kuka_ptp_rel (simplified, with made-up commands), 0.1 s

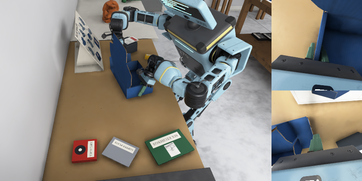R joints 121 60 -79 114 92 -100 60, 474 -305 86, 0 -1 -100, -13 -99 1, 0. L joints 117 23 -90 117 55 -93 83, 506 53 26, 49 2 -87, -13 -99 -10, 17. Torso joints 311. Base. Camera 992 829 841, -39 -65 -66, -87 49 3

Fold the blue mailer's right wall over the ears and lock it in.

R: PTP_REL {A1 -1.02, A2 -0.64, A3 0.17, A4 1.07, A5 -0.97, A6 1.94, A7 1.18}
R: GRIP(1.1)
L: PTP_REL {A1 0.04, A2 0.07, A3 0.03, A4 0.28, A5 -0.02, A6 -0.14, A7 0.16}
L: GRIP(16.2)
